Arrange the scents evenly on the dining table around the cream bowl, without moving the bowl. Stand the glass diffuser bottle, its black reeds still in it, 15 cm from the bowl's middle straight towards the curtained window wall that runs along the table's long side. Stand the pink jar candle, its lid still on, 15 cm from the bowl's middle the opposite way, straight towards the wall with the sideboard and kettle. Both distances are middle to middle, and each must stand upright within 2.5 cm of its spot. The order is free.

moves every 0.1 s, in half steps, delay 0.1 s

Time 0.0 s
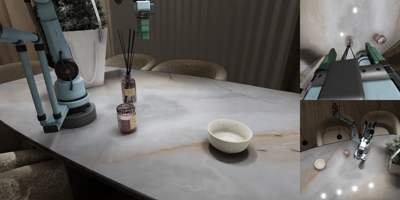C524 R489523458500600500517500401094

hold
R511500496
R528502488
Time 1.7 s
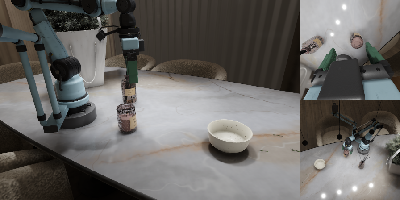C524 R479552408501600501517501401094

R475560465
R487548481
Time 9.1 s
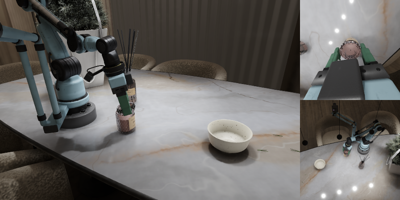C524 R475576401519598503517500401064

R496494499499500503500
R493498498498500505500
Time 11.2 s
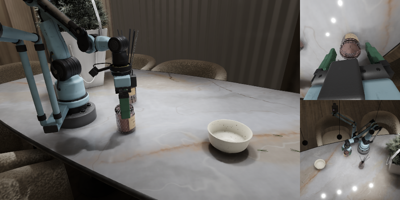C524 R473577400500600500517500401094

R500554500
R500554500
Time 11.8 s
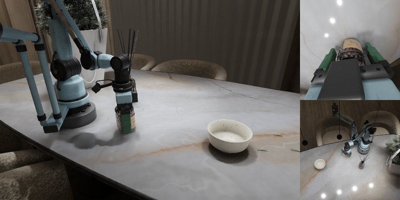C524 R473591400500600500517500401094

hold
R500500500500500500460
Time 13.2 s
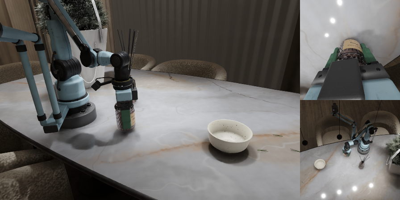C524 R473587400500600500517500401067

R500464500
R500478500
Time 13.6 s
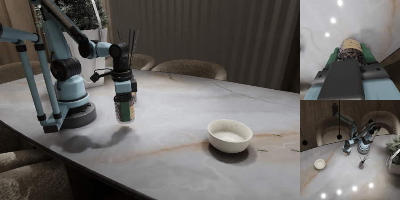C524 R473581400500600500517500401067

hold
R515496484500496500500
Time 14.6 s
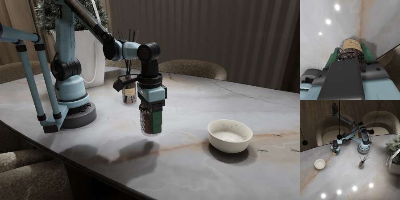C524 R498579376500600501539501408067

R577494426498480501500
R577490426499480498500
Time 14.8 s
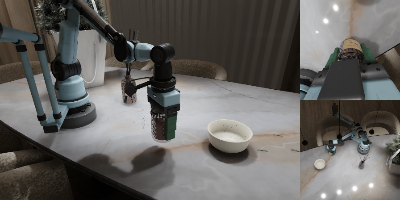C524 R506579368499600500546501411067

R577486424499480498500
R577484424499482498500
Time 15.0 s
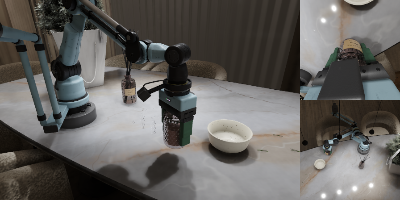C524 R514578360499600501553501415067

R576488426499484498500
R568510435499484498500
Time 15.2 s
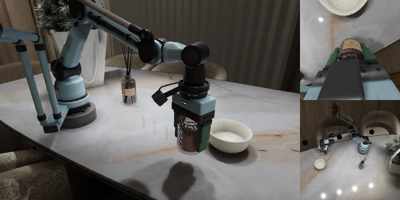C524 R522577351499600501558501418067

R556534448497488499500
R533550469497492499500
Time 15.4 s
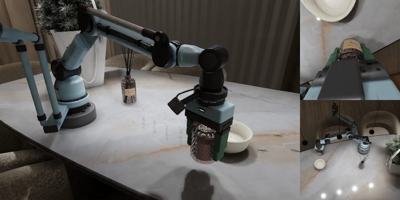C524 R529579345499600501562501422067

R514554486
R503544497
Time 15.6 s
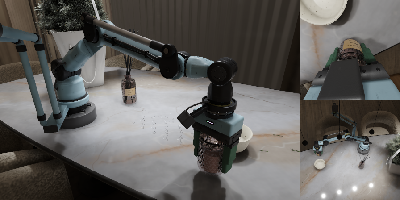C524 R532585342500600500564500423067

R500530500
R501514502
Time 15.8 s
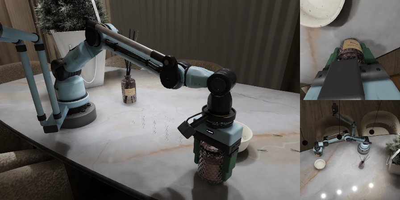C524 R532590342500600500564500423067

hold
R501500502
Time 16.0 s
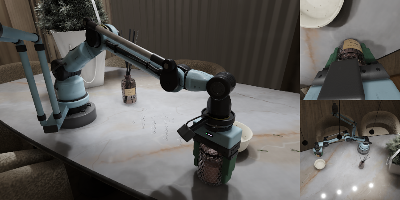C524 R532591342500600500564500423067

R500500500
R500498500
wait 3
R500500500500500500527
hold
hold
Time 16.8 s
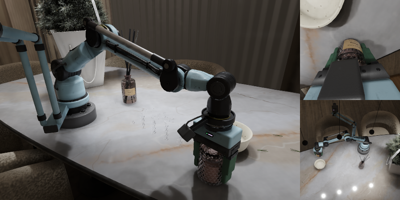C524 R532591342500600500564500423067

hold
hold
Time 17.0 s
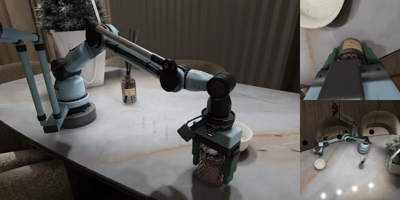C524 R532591342500600500564500423082

hold
hold
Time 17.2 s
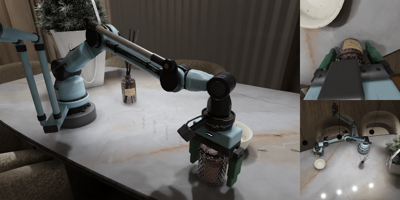C524 R532591342500600500564500423094

R500488500
R500472500
R500450500
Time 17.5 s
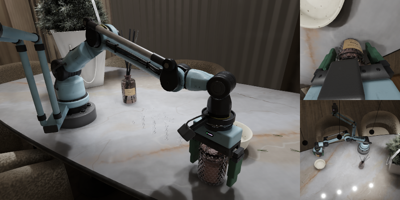C524 R532590342500600500564500423094

R500430500
R500420500
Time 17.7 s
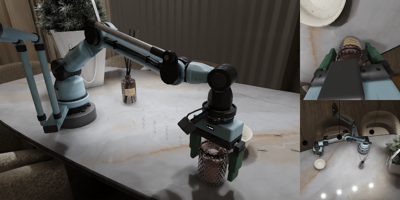C524 R532585342500600500564500423094

R500420500
R500434500
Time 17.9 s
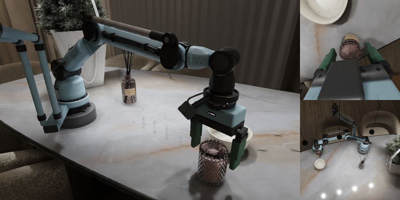C524 R532576342500600500564500423094

R500452500
R500474500
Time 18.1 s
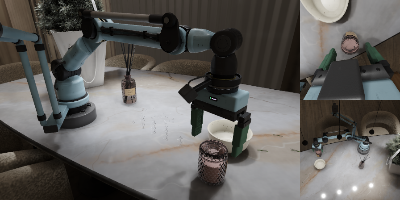C524 R532569342500600500564500423094

R500492500
hold
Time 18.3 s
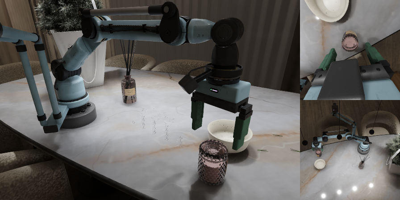C524 R532565342500600500564500423094

hold
R492498518503496497500
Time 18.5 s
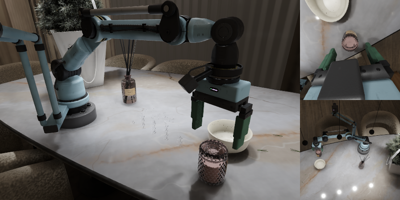C524 R532565342500600500564500423094

R482494538508490493500
R468490560511482490500
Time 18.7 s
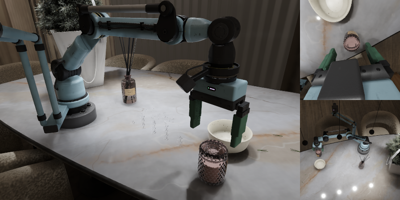C524 R531565345502600501566500425094

R456488579514476486500
R450488592517474483500
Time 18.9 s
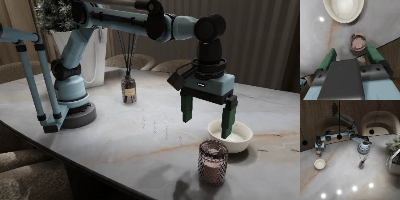C524 R527564352506600506571500430094

R447488595520472484500
R445490596521472486500
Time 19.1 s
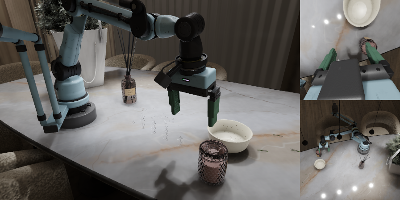C524 R521562362512598513578499437094

R444492599523472487500
R442494599523472487500
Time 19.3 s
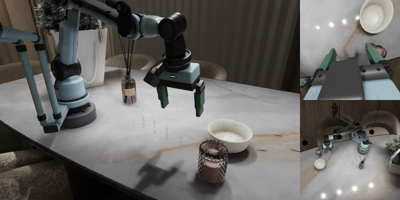C524 R515562373515596522584499446094

R441494597524472489500
R441496596524472491500
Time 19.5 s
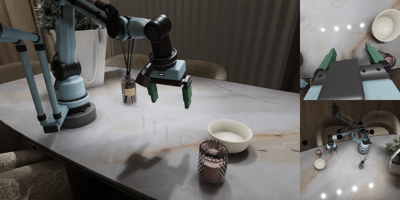C524 R509561383517593531589499455094

R440496594524472491500
R437494597525472493500
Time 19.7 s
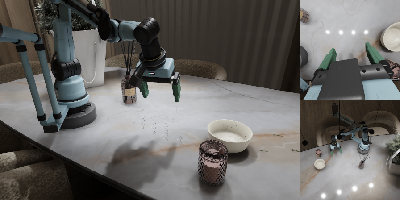C524 R503561393516590541593500464094

R436494595526472495500
R438492592526472495500
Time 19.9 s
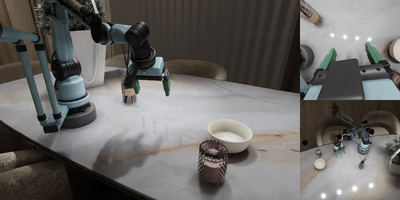C524 R496560404514585550597500474094

R438490592527472497500
R437490591527472499500
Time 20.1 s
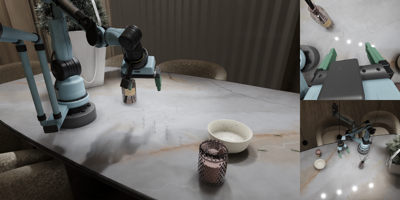C524 R489559414510580559599500484094

R438492592527472499500
R442498593523474500500
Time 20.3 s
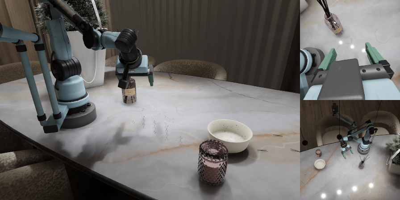C524 R482559424504574567600500494094

R449506588520478501500
R465512568513486502500
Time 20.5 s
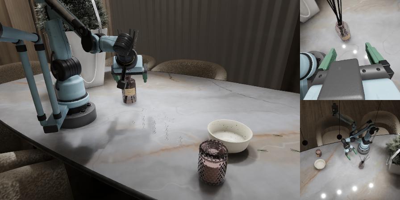C524 R476559434498568573600500503094

R482514545507492502500
R494510525504496501500
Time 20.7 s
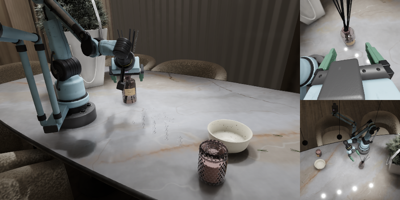C524 R472561441494565575600500507094

R500506511
hold
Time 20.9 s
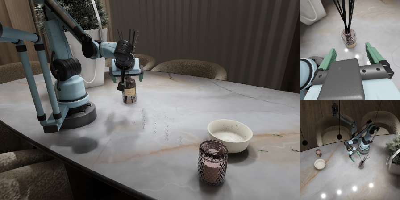C524 R472562443493564576600500509094

R500500500
hold
R500500500
R499502503
R497512516
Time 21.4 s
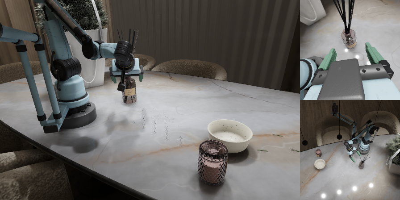C524 R472562443493564576600500509094

R494524532
R494540549
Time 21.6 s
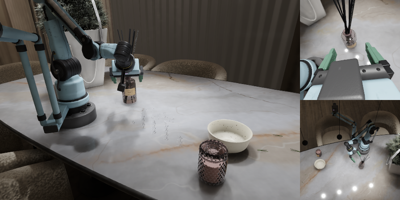C524 R472563444493564576600500509094

R492552560
R493552562
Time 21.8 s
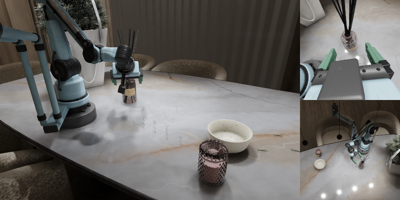C524 R471567450493564576600500509094

R495548557
R498536541
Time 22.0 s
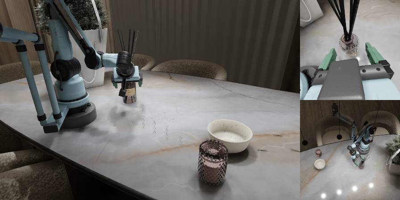C524 R470573457493564576600500509094

R497524529
R498512513
